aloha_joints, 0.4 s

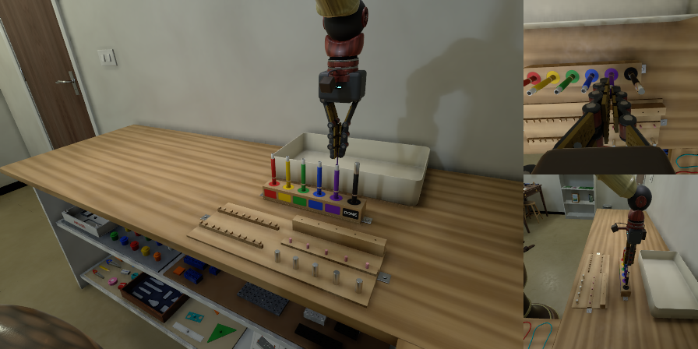R joints 12 49 13 63 0 55 -1, 772 -155 172, 0 0 -100, -19 -98 0, 2. Torso joints 293. Base. Camera 100 -235 436, 83 35 -44, 36 -93 -7
[0.208, 0.850, 0.230, 1.093, 0.000, 0.959, -0.018, 0.01, 0.293, 0.000, 0.000, 0.000]

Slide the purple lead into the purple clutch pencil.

[0.208, 0.864, 0.243, 1.093, 0.000, 0.929, -0.018, 0.00, 0.293, 0.000, 0.000, 0.000]
